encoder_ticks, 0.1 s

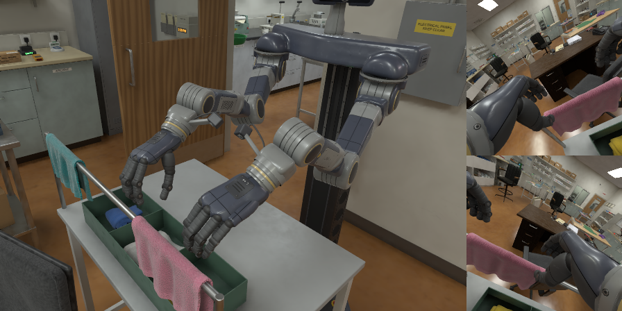R joints -28 81 16 29 -25 -54 24, 771 78 378, 27 20 -94, 96 0 27, 45, tips 15 17 124, 21 77 126, 4 77 125, -12 77 121, -27 79 110. L joints 11 71 0 48 20 -68 -8, 769 251 379, 27 -21 -94, -96 1 -28, 45, tips 15 -17 124, 21 -77 125, 4 -77 125, -13 -77 121, -27 -79 109. Torso joints 677. Base. Camera 1069 623 794, -62 -63 -46, -73 68 4
1733,2966,2228,2373,1768,1430,2316,45,15,17,124,21,77,126,4,77,125,-12,77,121,-27,79,110,2170,2853,2048,2596,2278,1273,1963,45,15,-17,124,21,-77,125,4,-77,125,-13,-77,121,-27,-79,109,677,0,0,2048

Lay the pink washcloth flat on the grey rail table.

1741,2959,2226,2338,1766,1470,2328,45,15,17,124,21,77,126,4,76,125,-12,77,121,-27,79,110,2168,2837,2049,2578,2279,1309,1954,45,15,-18,124,21,-77,125,4,-77,125,-13,-77,122,-27,-79,109,677,0,0,2048
